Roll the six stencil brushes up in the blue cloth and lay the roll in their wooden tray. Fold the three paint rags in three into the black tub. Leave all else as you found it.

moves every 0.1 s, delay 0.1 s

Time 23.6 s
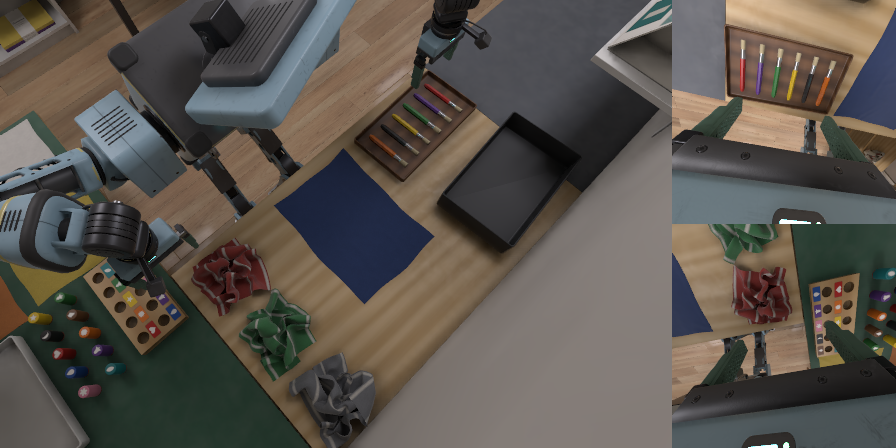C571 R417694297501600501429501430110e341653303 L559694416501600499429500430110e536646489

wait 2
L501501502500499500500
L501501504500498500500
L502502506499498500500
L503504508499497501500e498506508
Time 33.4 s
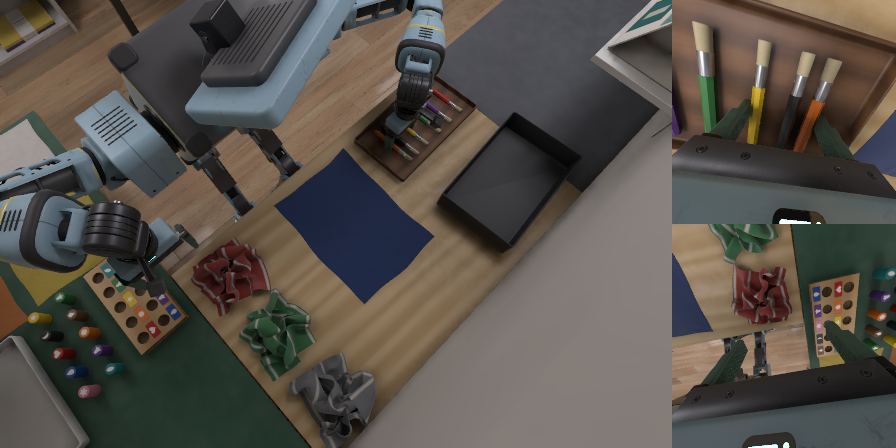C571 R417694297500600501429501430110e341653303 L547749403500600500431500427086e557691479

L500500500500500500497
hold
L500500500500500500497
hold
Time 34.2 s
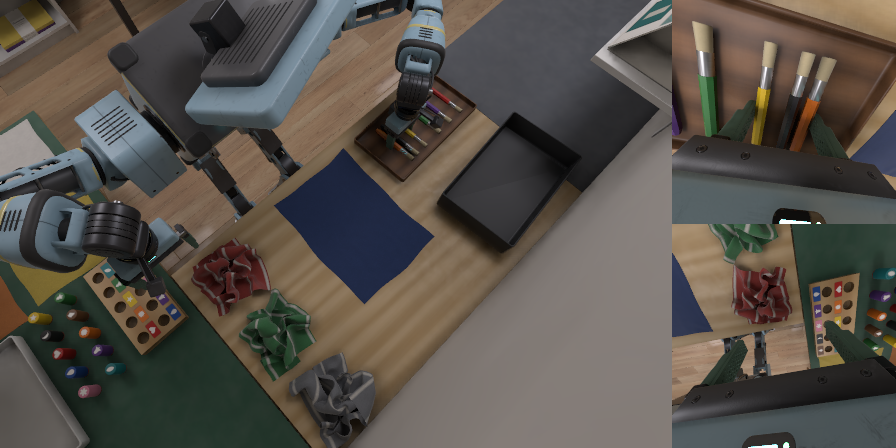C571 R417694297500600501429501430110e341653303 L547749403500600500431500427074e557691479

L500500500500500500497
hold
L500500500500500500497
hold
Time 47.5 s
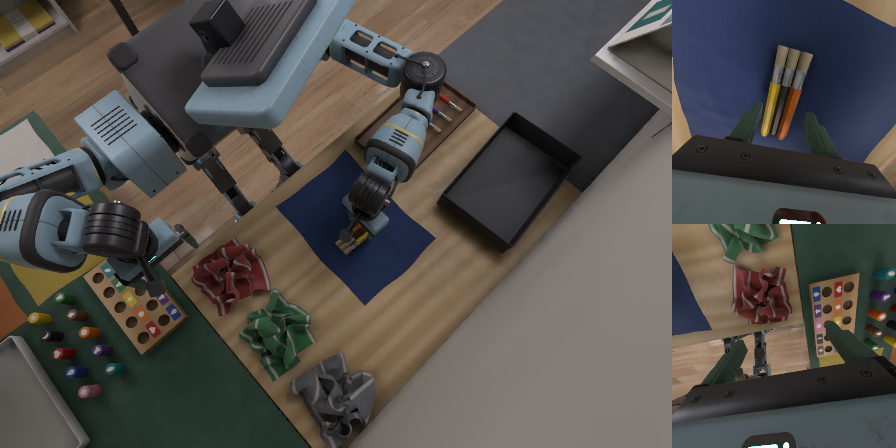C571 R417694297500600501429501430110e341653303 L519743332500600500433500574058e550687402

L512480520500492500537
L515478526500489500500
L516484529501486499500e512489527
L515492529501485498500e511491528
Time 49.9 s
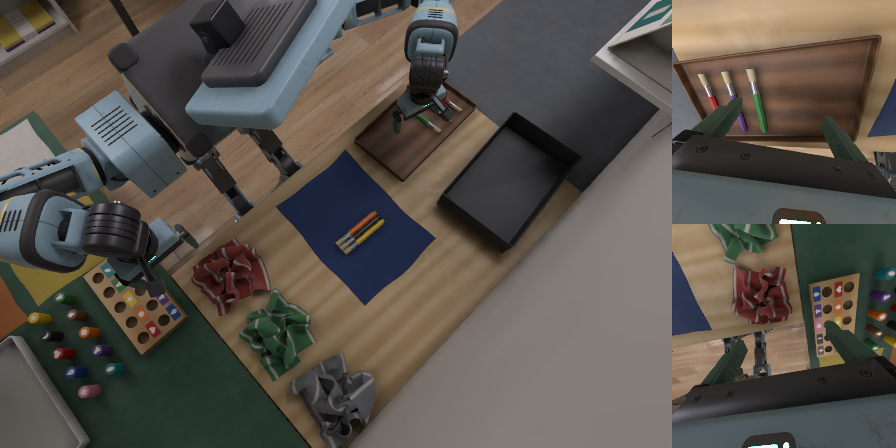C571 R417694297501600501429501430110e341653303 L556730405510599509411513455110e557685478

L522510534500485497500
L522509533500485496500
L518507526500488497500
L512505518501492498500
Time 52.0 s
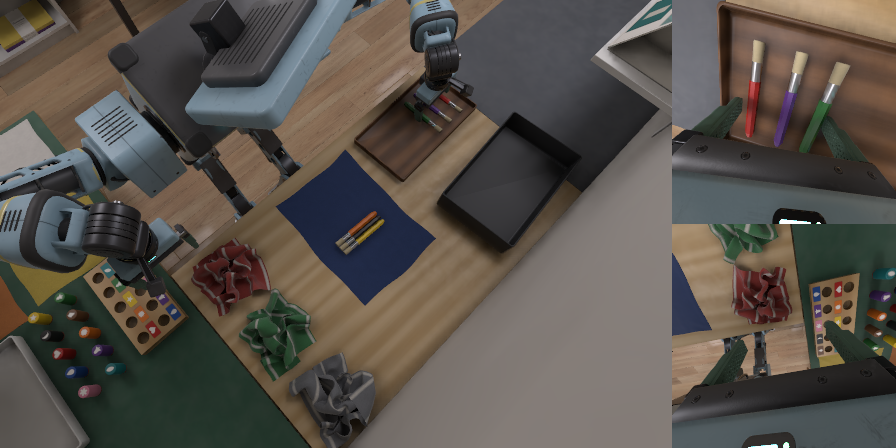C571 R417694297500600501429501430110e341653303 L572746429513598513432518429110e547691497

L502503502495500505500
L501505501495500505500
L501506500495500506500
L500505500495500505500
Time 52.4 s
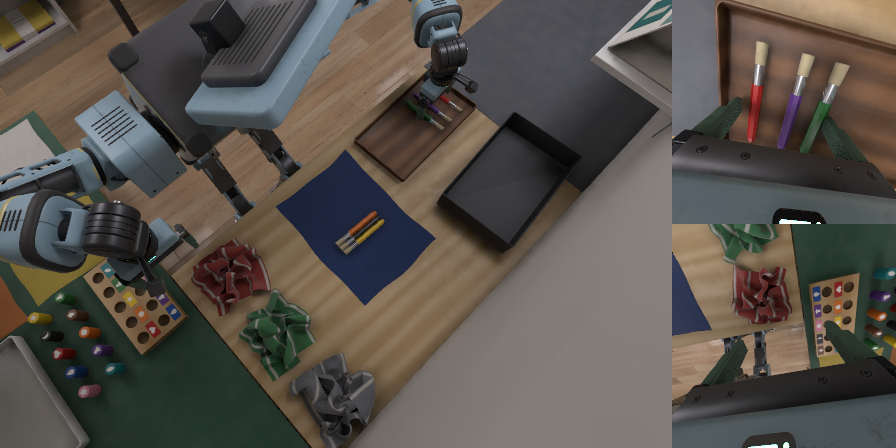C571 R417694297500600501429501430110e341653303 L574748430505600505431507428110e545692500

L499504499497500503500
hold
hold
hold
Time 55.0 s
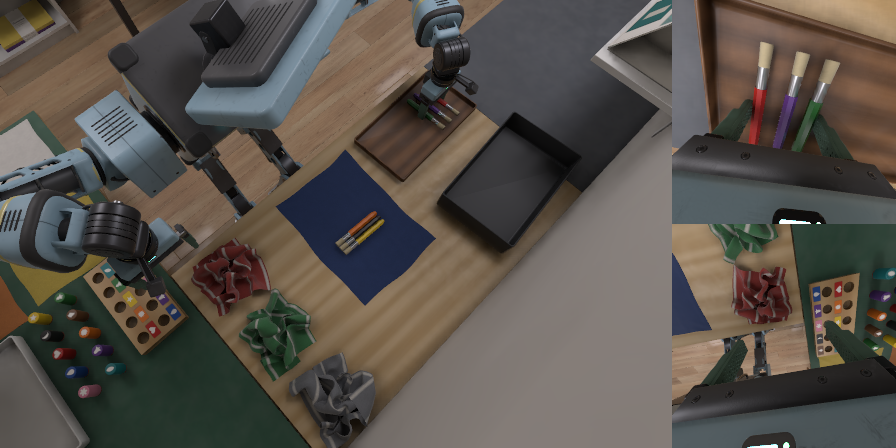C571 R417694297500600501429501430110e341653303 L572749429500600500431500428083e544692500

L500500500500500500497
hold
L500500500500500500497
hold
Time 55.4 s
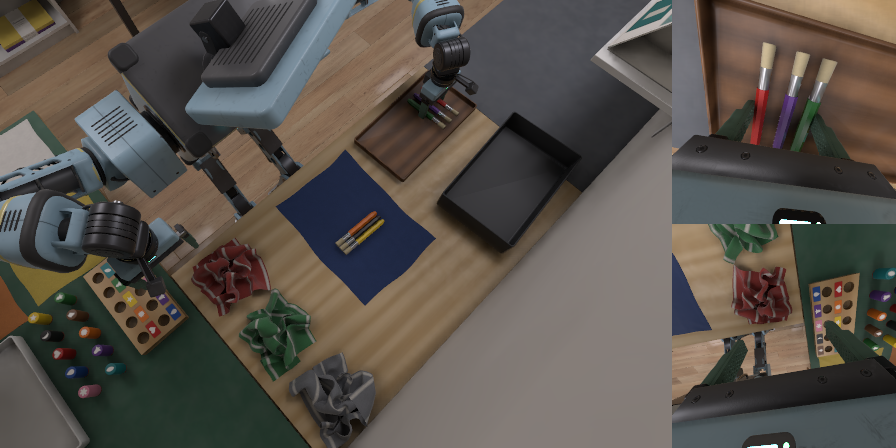C571 R417694297500600501429501430110e341653303 L572749429500600500431500428077e544692500

L500500500500500500497
hold
L500500500500500500497
hold
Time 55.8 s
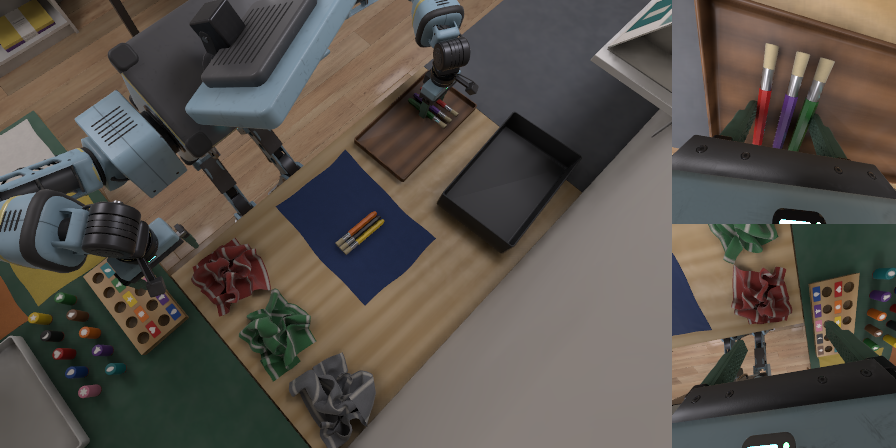C571 R417694297500600501429501430110e341653303 L572749429500600500431500428071e544692500

L500500500500500500497
hold
L500500500500500500497
hold
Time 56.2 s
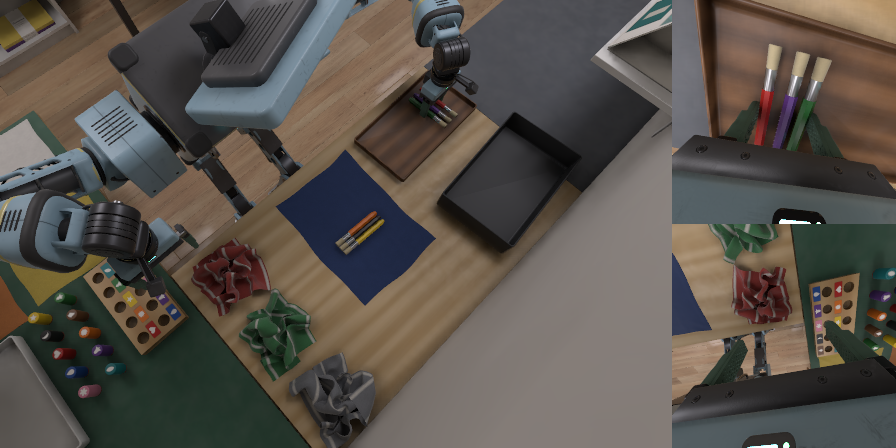C571 R417694297500600501429501430110e341653303 L572749429500600500431500428065e544692500

L500500500500500500497
hold
L500500500500500500497
hold
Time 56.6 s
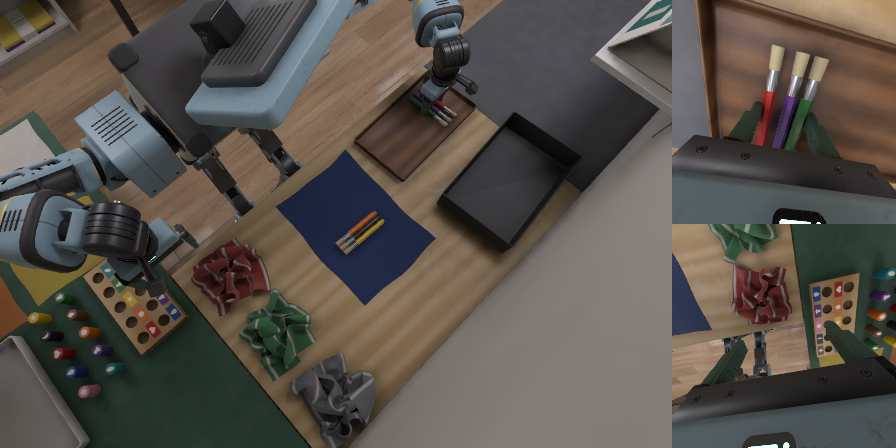C571 R417694297500600501429501430110e341653303 L572749429500600500431500428059e544692500

L500500500500500500497
hold
L500500500500500500497
hold
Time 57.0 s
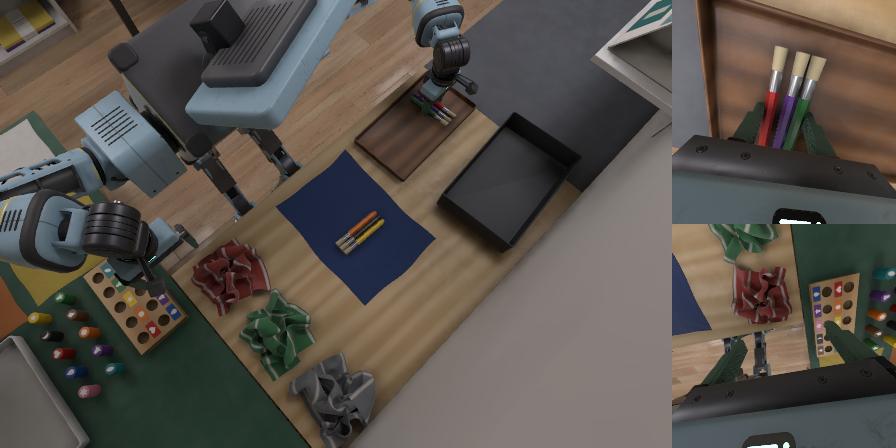C571 R417694297500600501429501430110e341653303 L572749429500600500431500428053e544692500

L500500500500500500497
hold
L500500500500500500497
hold
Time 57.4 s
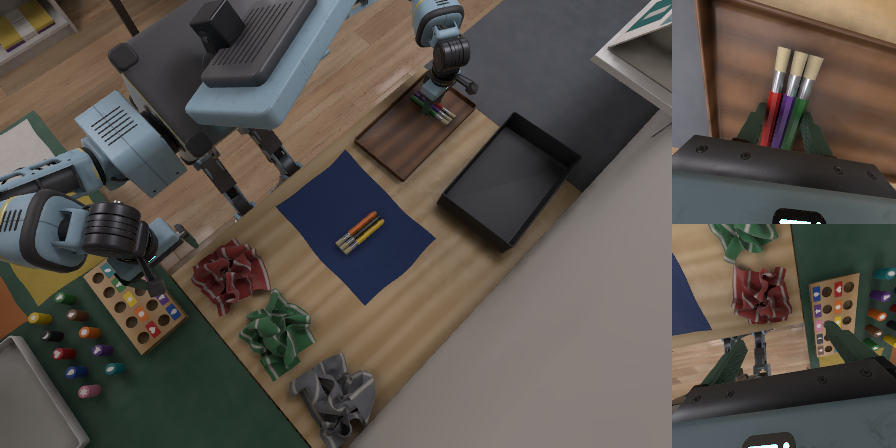C571 R417694297500600501429501430110e341653303 L572749429500600500431500428047e544692500

L500500500500500500497
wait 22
L500491499
L500481498
L499476496500503500500
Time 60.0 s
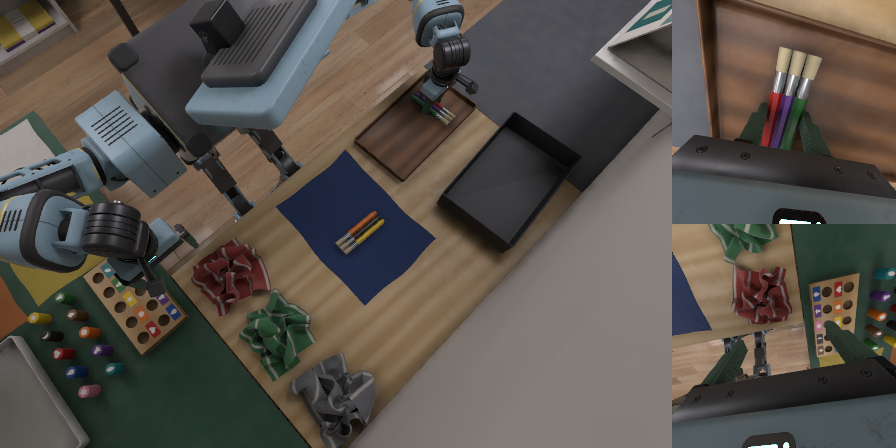C571 R417694297500600501429501430110e341653303 L572748429500600500431500428044e544692500

L497475492500507500500
L493478486500511500500
L489484481500514500500
Re499500500 L485488476500515500500e512492483
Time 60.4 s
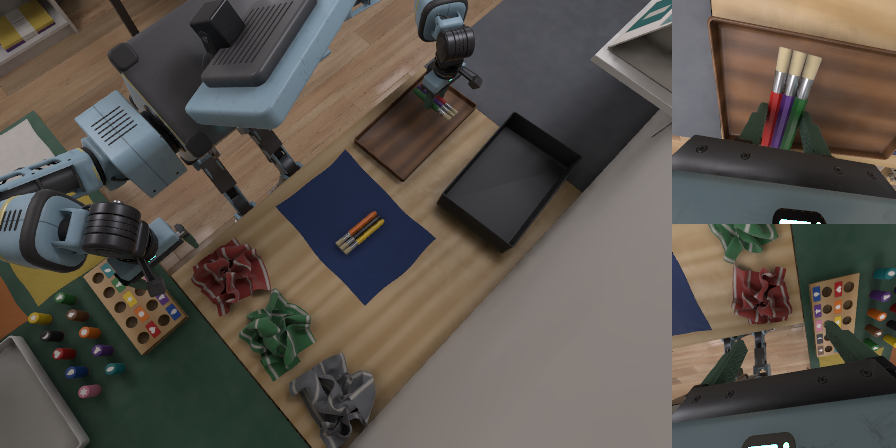C571 R417694297500600501429501430110e341653303 L571738425500600500424500435044e546690498

L482489472500515501500
L481489469500515500500
L479493469500514500500
L479494468499513501500
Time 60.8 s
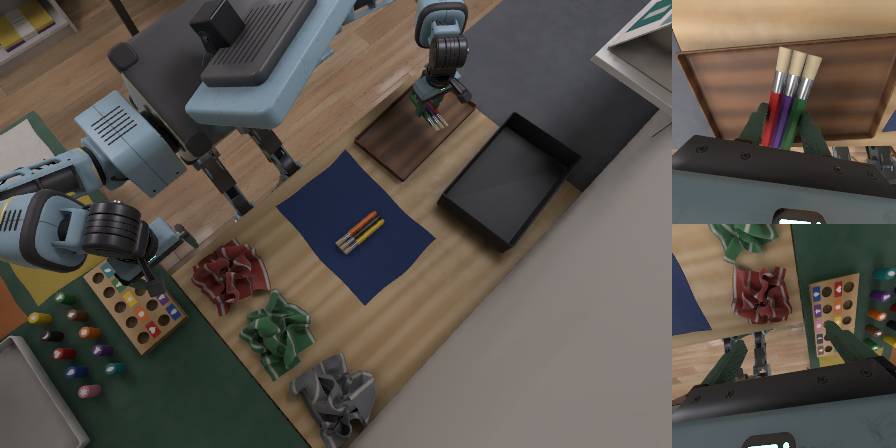C571 R417694297500600501429501430110e341653303 L563732413500600500411500454044e552687489

L479494468499513501500
L479495468500513500500e512490468
L479496467500513500500e511488467
L479497466500514500500
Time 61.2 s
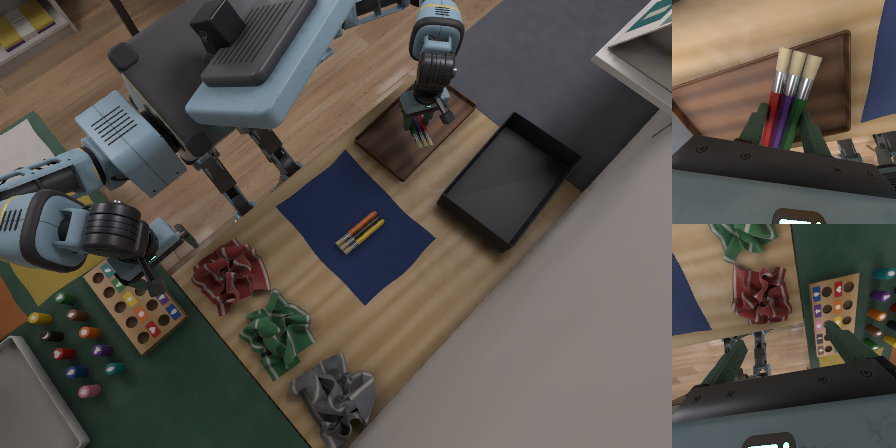C571 R417694297500600501429501430110e341653303 L554730399500600500404500473044e558684475

L480498467500515500500
L481500467499515501500
L482501467499515501500
L482501467499515500500
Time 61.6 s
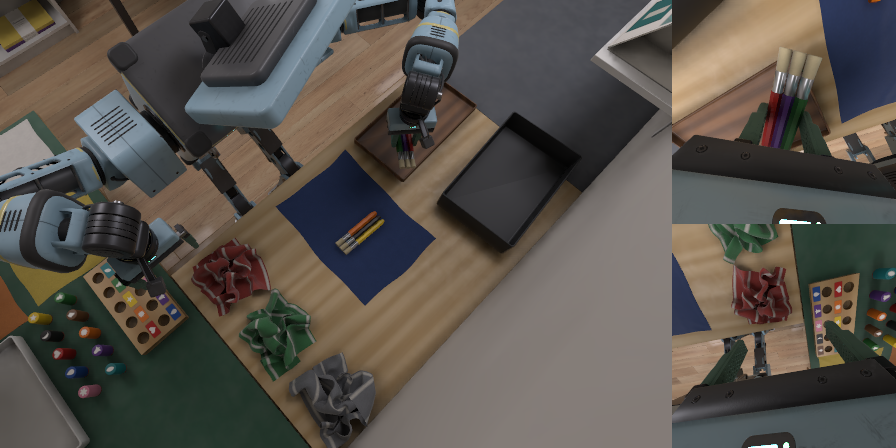C571 R417694297500600501429501430110e341653303 L545729384500600500400500495044e562680459

L482501466500515500500
L482501465500515500500e499495461
L482502465499515500500e497495463
L483503465499515500500e495498462
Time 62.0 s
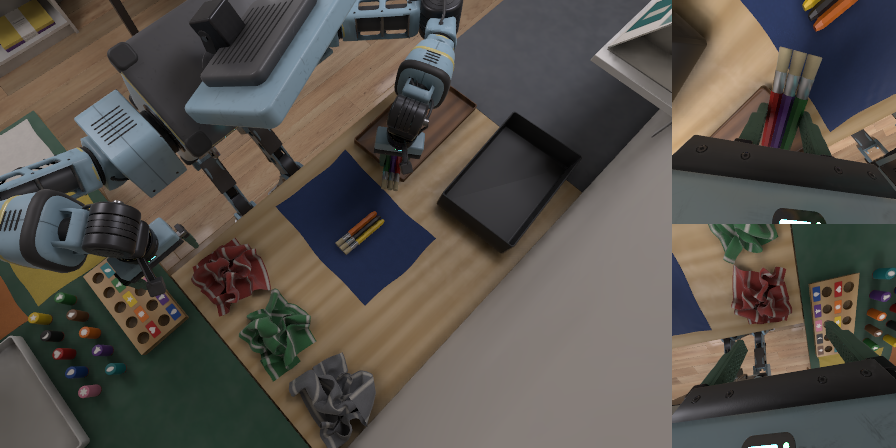C571 R417694297500600501429501430110e341653303 L537730369500600501402500518044e562679442

L483503466500515500500e493500461
L484503466500515500500e492501463
L484505466499516500500e490502465
L484506468499516500500
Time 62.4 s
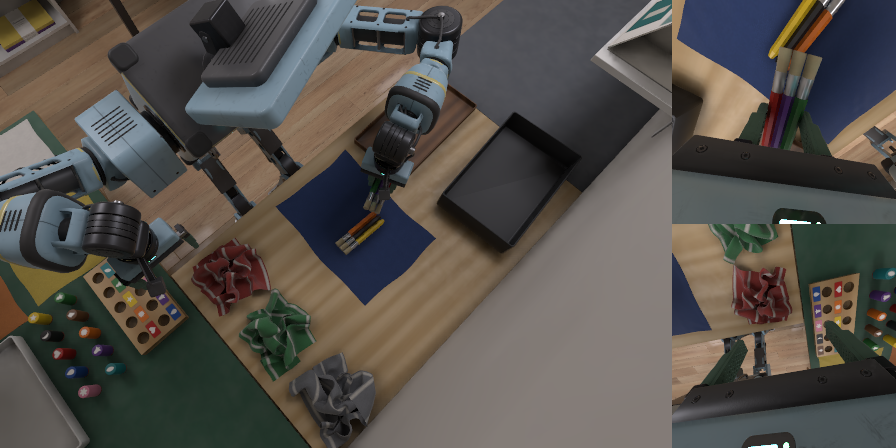C571 R417694297500600501429501430110e341653303 L530731354500600501409500540044e559679424

L485507471500515500500
L487506473499515501500
L488509475499515501500
L489516479499513500500
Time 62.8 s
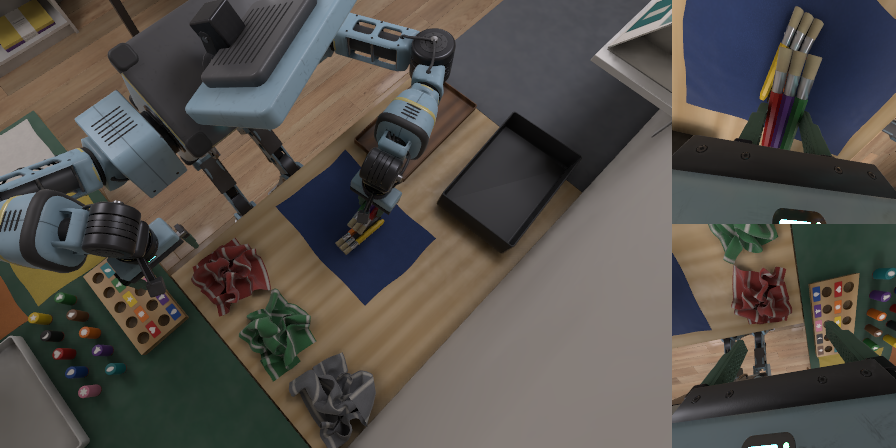C571 R417694297500600501429501430110e341653303 L524734340500600500421500561044e555681411

L490523483500510500500
L493523489500507500500
L496517493e496505493
L498509497499501500500
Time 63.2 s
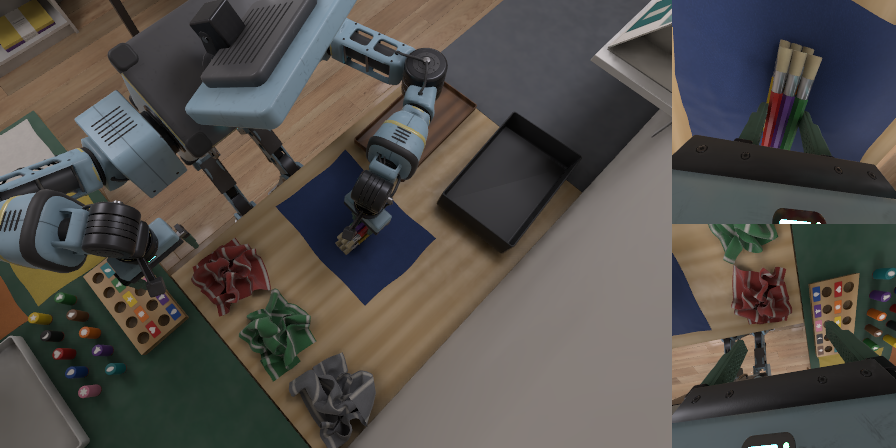C571 R417694297500600501429501430110e341653303 L519742333500600501432499573044e551686403

hold
hold
hold
hold
hold
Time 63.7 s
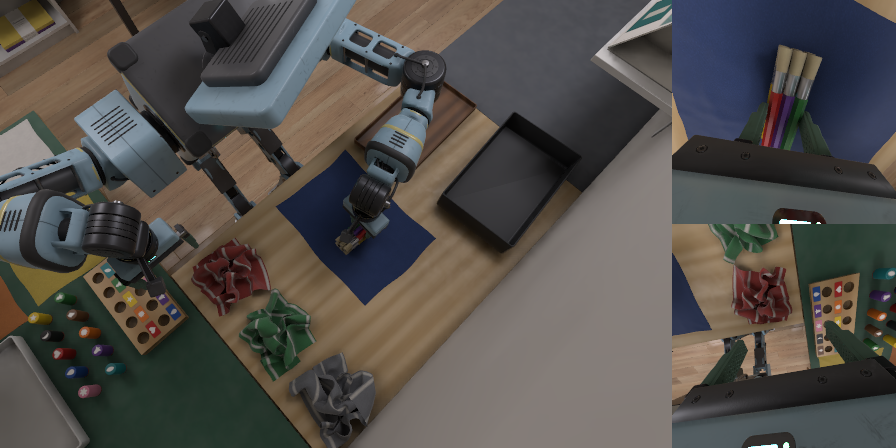C571 R417694297500600501429501430110e341653303 L519745332500600500433500574044e550686402

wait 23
L501502499
L501504499
L500504499
L500503499
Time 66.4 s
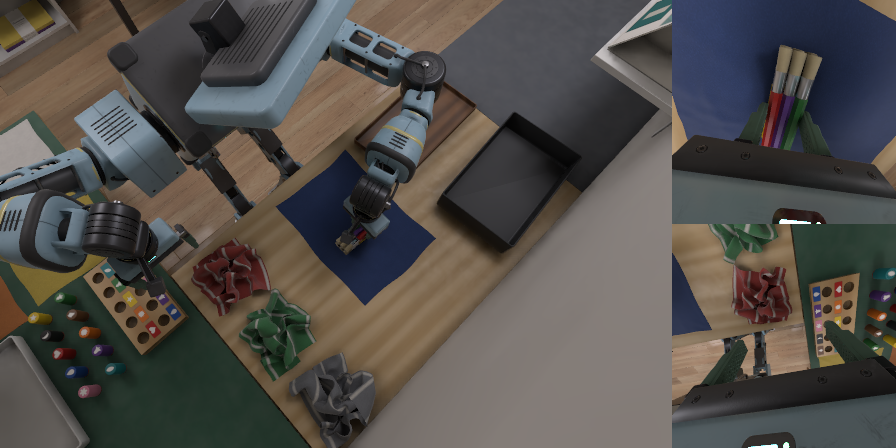C571 R417694297500600501429501430110e341653303 L519746332500600500432500574044e550687402

L500502499
hold
hold
hold
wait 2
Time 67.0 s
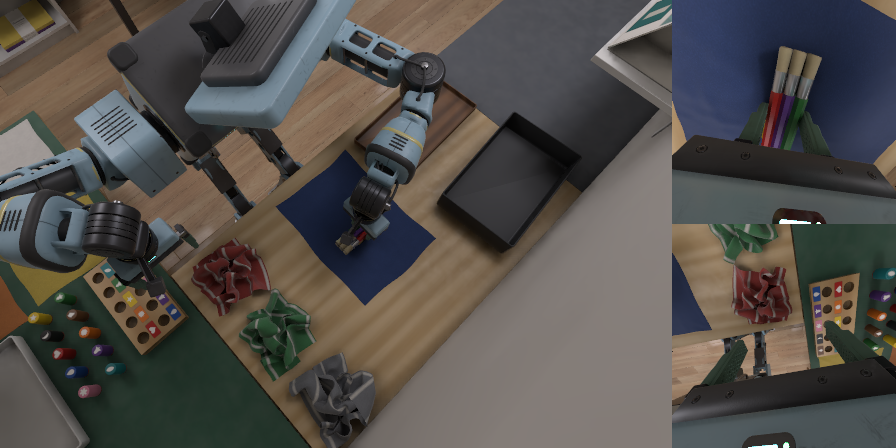C571 R417694297500600501429501430110e341653303 L519746331500600500432500574044e550687402

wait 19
L500501500
hold
L500502500
hold
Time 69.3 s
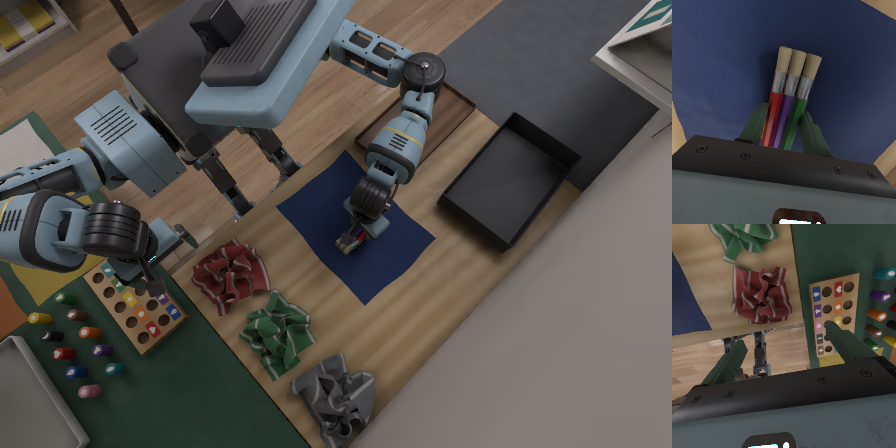C571 R417694297500600501429501430110e341653303 L519746331500600500432500574044e550687402

hold
hold
L500501500500500500516
hold
hold
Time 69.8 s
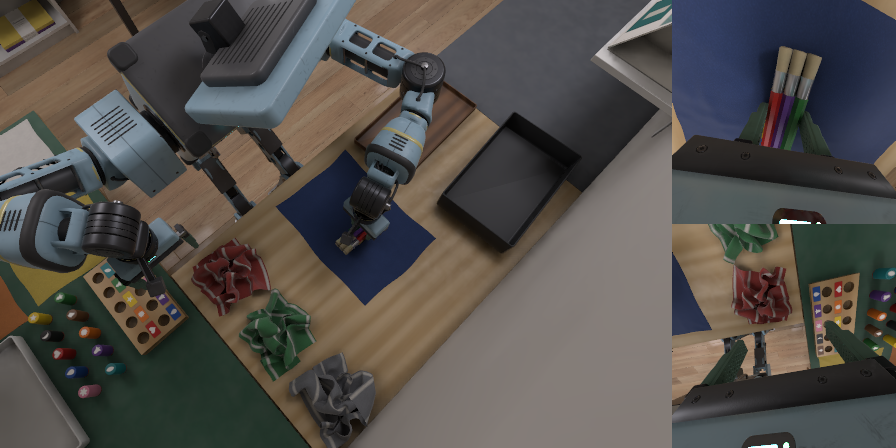C571 R417694297500600501429501430110e341653303 L519747331500600500432500574045e550688402

hold
hold
hold
L500492500
L500484500
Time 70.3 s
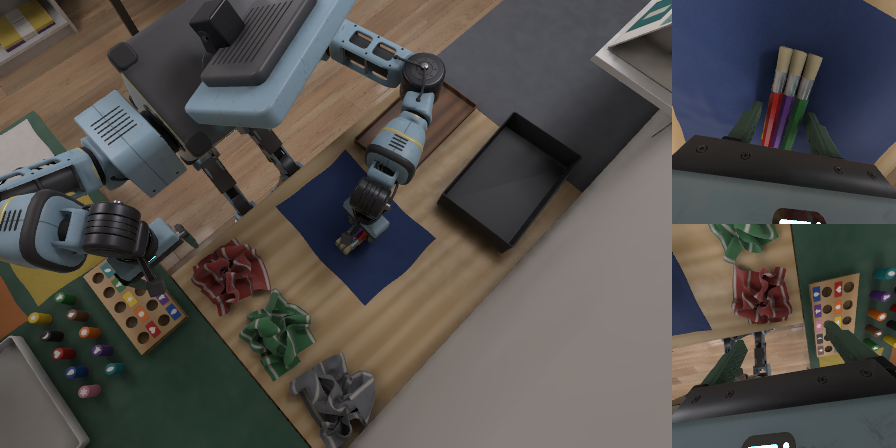C571 R417694297500600501429501430110e341653303 L519747331500600500432500574060e550688402

L500480500
L500482500
L500490500
L500497500
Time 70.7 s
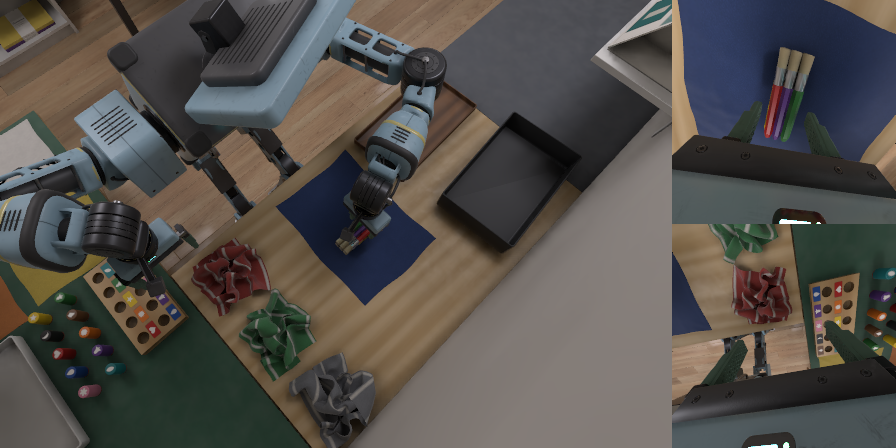C571 R417694297500600501429501430110e341653303 L519739331500600500432500574060e550684402

hold
hold
L507495499500500500472
L515491497
L525492495
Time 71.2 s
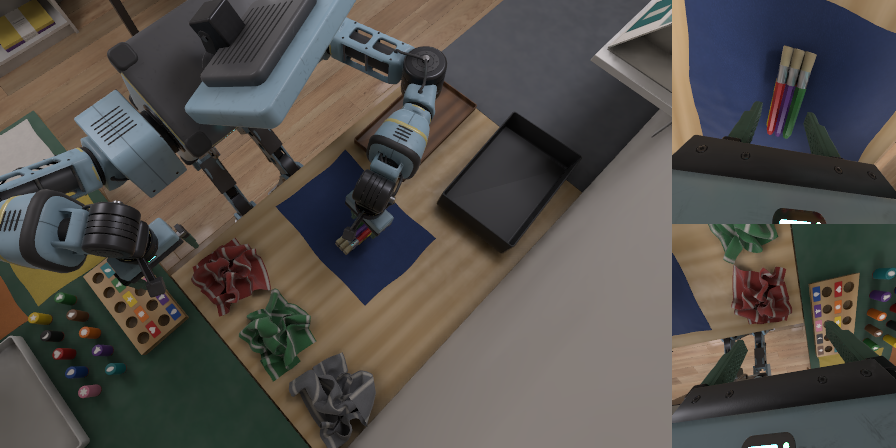C571 R417694297500600501429501430110e341653303 L521737331499600500432500574052e550684402

L532496494
L535500493e501498501
L535502492500500499500
L534502492
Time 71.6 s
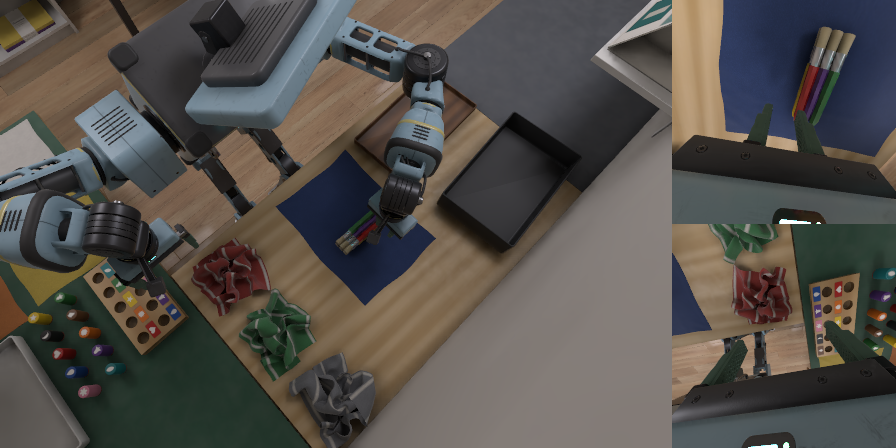C571 R417694297500600501429501430110e341653303 L533735329499600500432499574032e551683404

L534504492
L534506492
L533507492
L525507494
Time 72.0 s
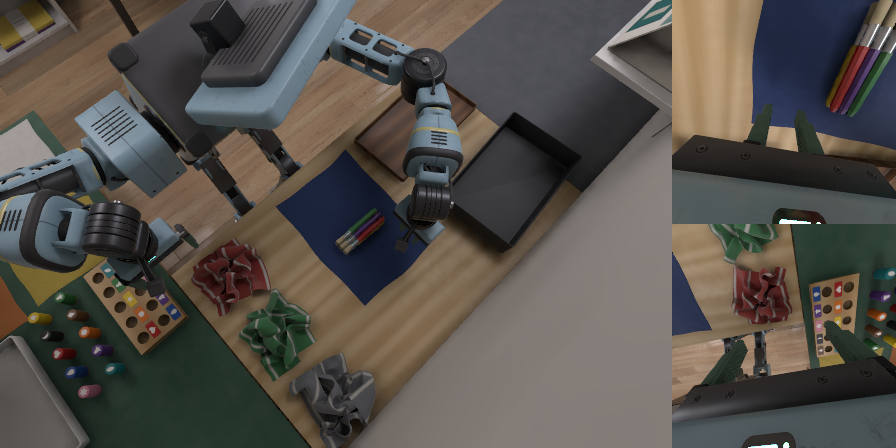C571 R417694297500600501429501430110e341653303 L548737325500600500433500574032e550685402

L517505496
L509502497
hold
hold
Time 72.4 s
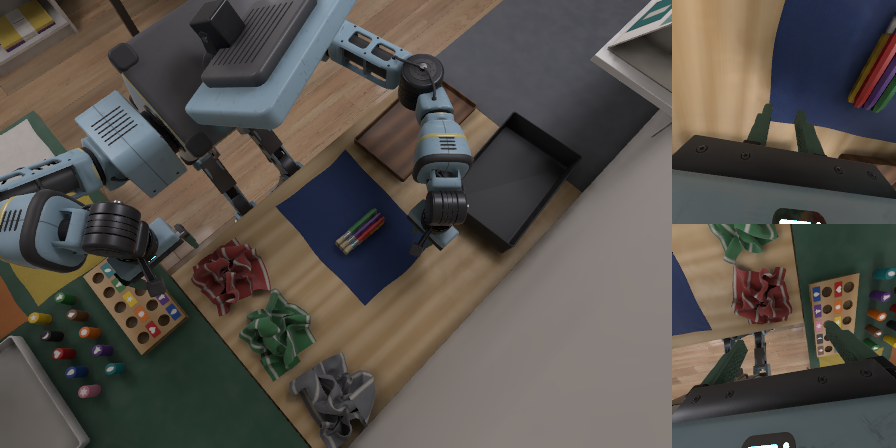C571 R417694297500600501429501430110e341653303 L557739323500600500433500574032e549687400

hold
hold
hold
R499500498500502499500
R499500495501504498500
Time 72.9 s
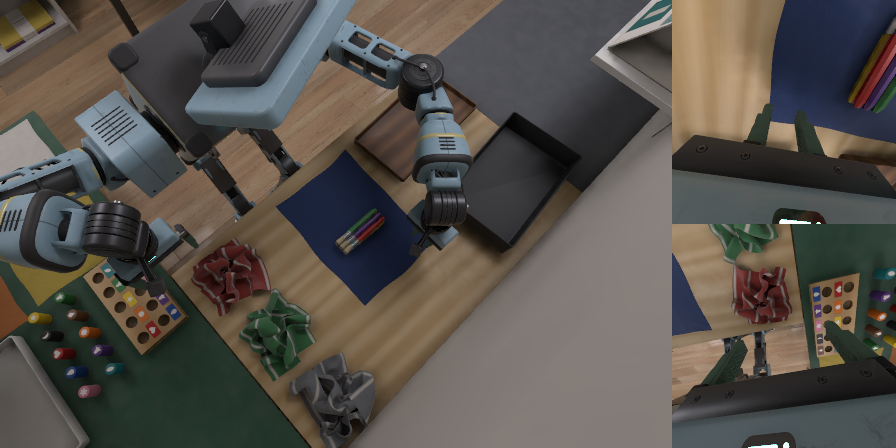C571 R417694297501600501429501430110e341653303 L556739323500600500433500574032e549687400

R498500493502506497500
R498500492502507495500e492510500
R497500490502509494500e491513500
R497500488503511494500e491516499
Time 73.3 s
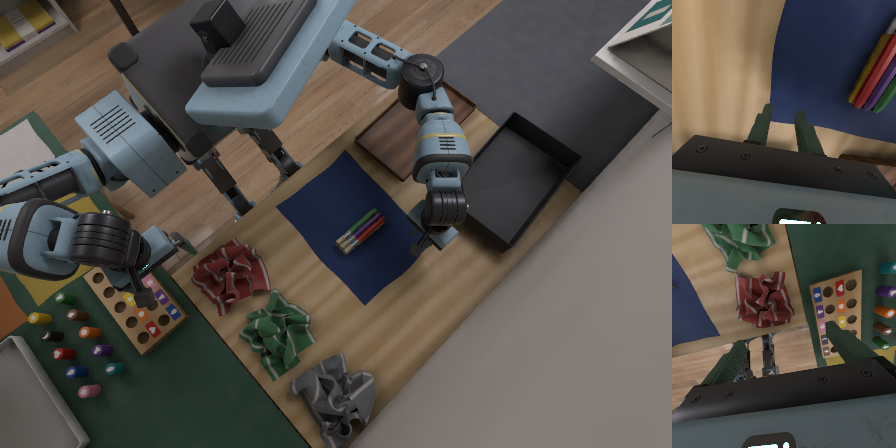C571 R416694293507600503422507437110e339657302 L556739323500600500433500574032e549686400

R497502486504512493500e491520498 L500501500
R497503484505513492500e491523498
R498505483506514492500e493525496
R499506482507515492500e494528495
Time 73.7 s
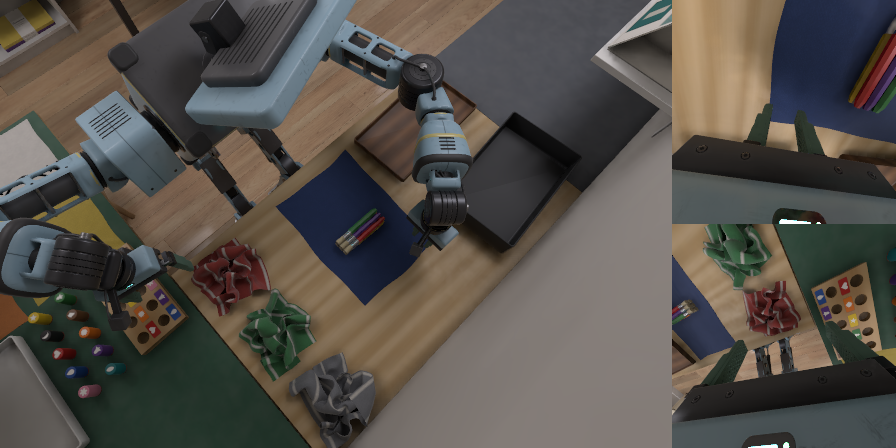C571 R415694288517598507415519452110e335665302 L557739323500600500433500574032e549686400

R501507482508515492500e496529494
R504510482509515492500e499532492
R507512482510515492500e503534490
R511513482511514492500e507535489
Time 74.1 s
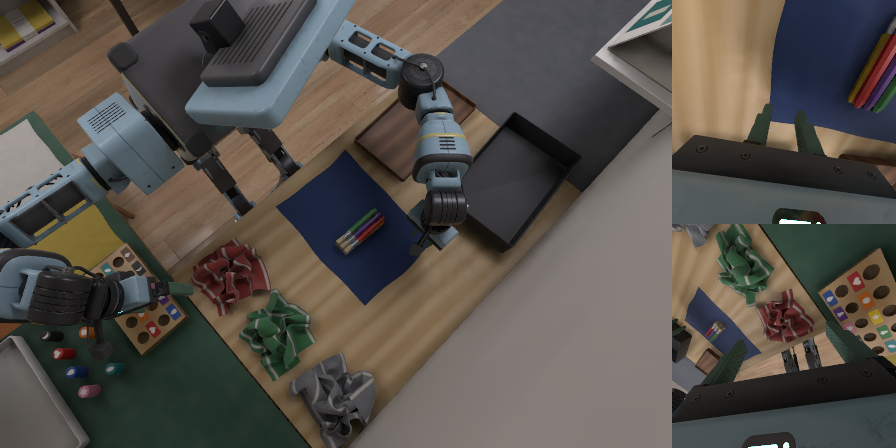C571 R416698279534593515409537479110e333679299 L556739323500600500433500574032e549686400

R516514484512513493500e512534487 Le501500500
R521516485512512494500e518532485
R528515486513511495500e525533482
R533515489514510497500e529529482
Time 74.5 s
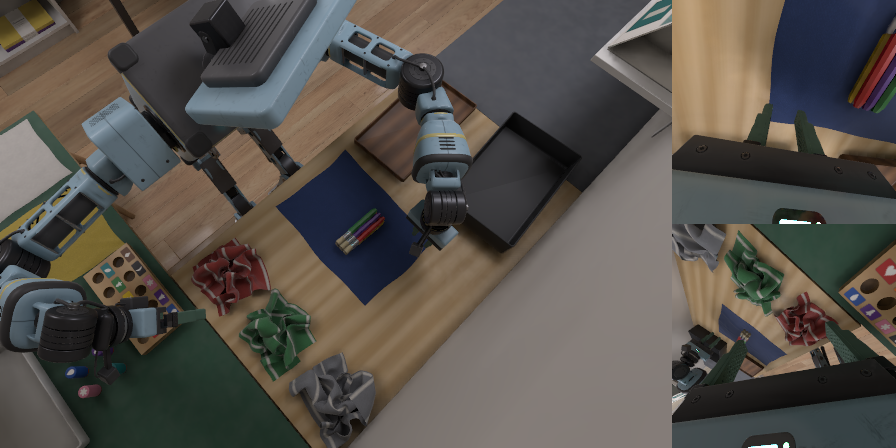C571 R424704272547585523412547504110e338694293 L556739323500600500433500574032e549686400

R538513493513508498500e533524482
R544512497512507500500e538520482
R549511500512506502500e543514482
R553510504511505504500e547509483
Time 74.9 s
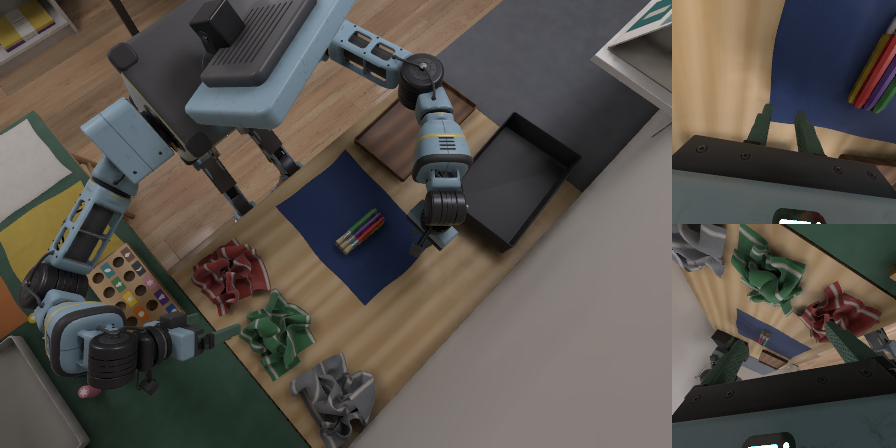C571 R441710269551579534414545523110e353705285 L556739323500600500433500574032e549686400

R557509509510505506500e552504484
R558509514509504509500e553499487
R557509518508504511500e554493490
R555510521506504512500e552490494
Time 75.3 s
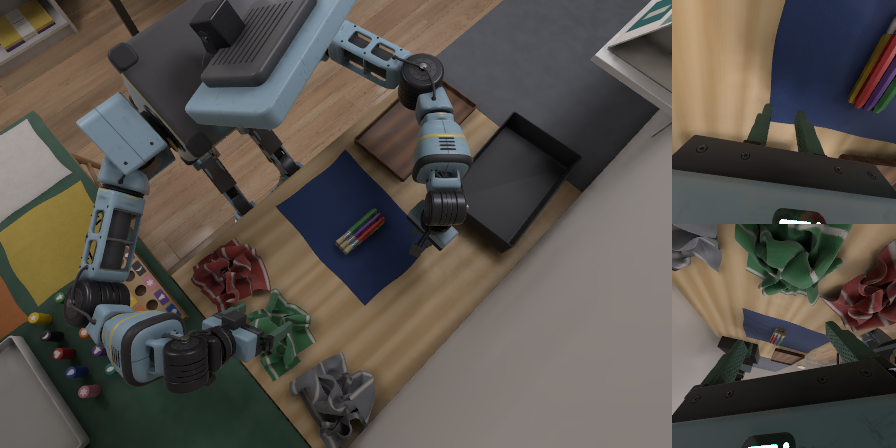C571 R466714273544579544411530535110e376707278 L557739323500600500433500574032e549686400

R552511523504504513500e553486497
R548510524502505514500e551484501
R544509524499506515500e550480504
R540509523497506514500e546479507
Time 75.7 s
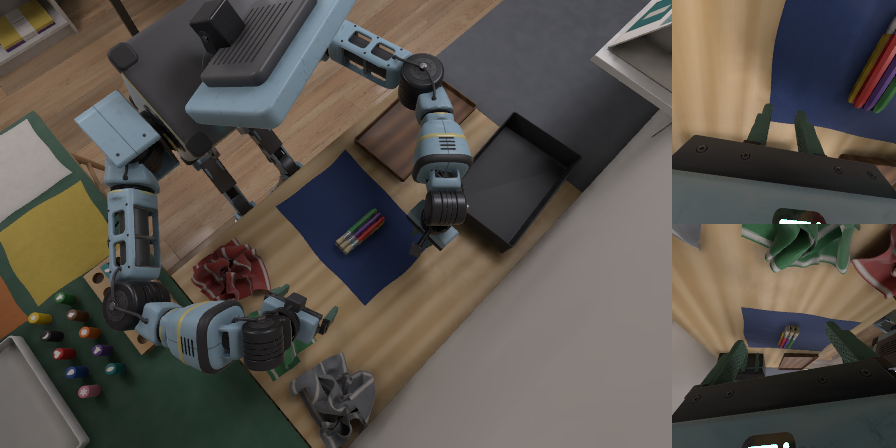C571 R489718283529584545410508543110e400701276 L557739323500600500433500574032e549686400

R535509520495507513500e542478509
R531507517493507513500e539476512
R527505514491508512500e537478514
R524503511490508510500e532478515
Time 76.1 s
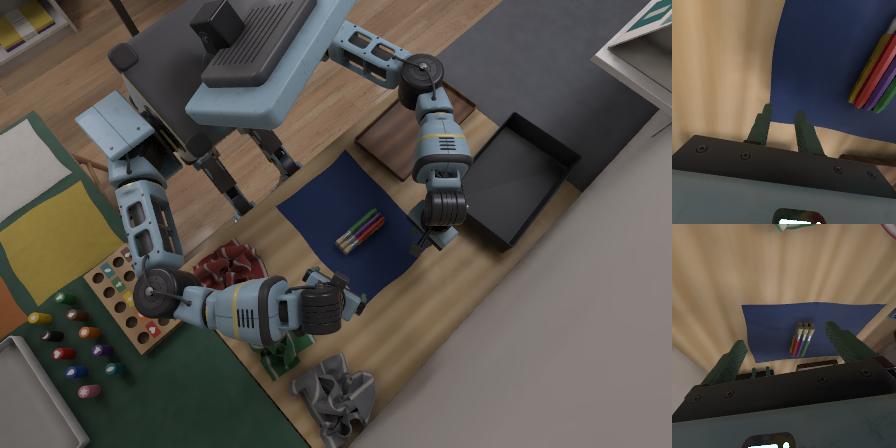C571 R504722291515592535415494552110e419691281 L556739323500600500433500574032e549686400

R521501509490508509500e527479516
R518500506490508507500e526479516
R516499504489507506500e522480516
R513498502489506505500e519483514 L500500500
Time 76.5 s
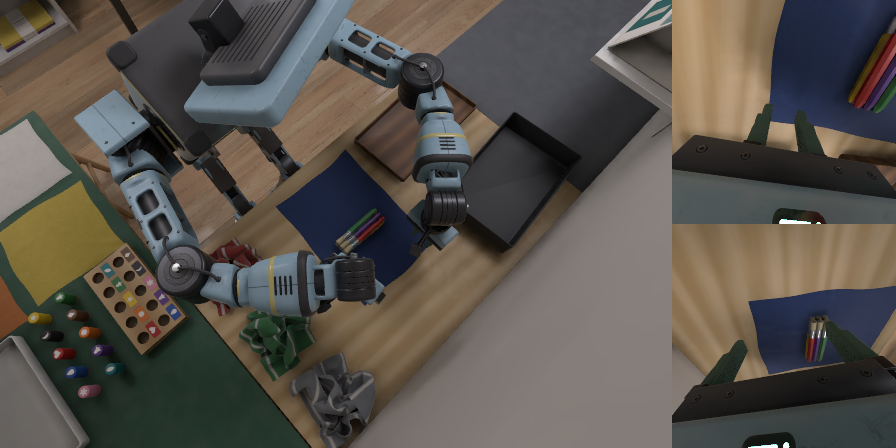C571 R513722294506598519423492564110e433682288 L557738323500600500433500574032e549686400

R510498501491506504500e515488513
R509495499492506502500e512487511
R507496499493505502500e510490510
R506496500494503502500e508490510
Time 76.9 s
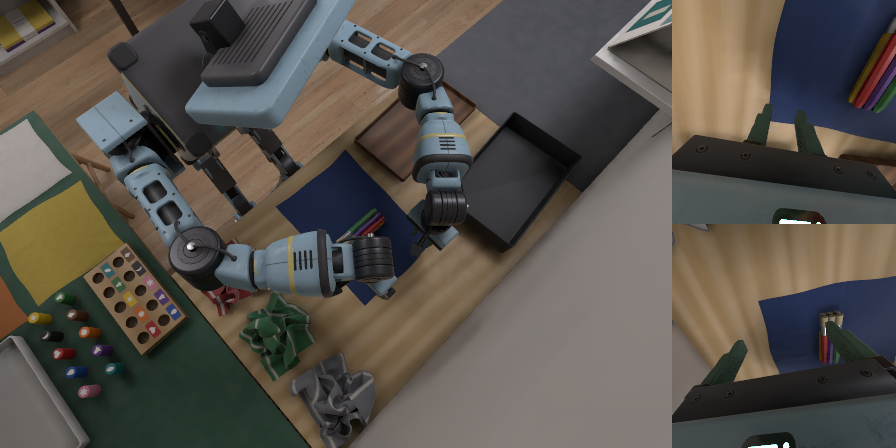C571 R517721294501600506430497571110e440675294 L557739323500600500433500574032e549686400

R504498500496502501500
R502499500498502500500
R501499499499501500500
hold
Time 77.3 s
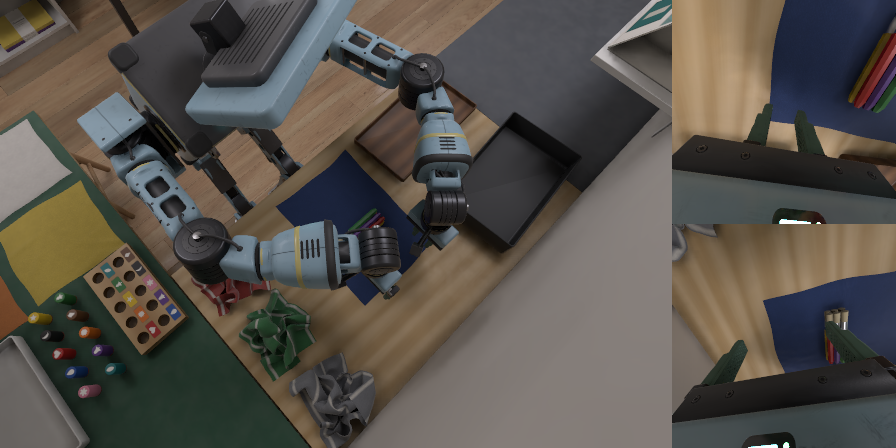C571 R519720294500600500433500574110e442672296 L557739323500600500433500574032e549686400

hold
R501508500500500500460
R503516500500500500460
R505525500500500500460
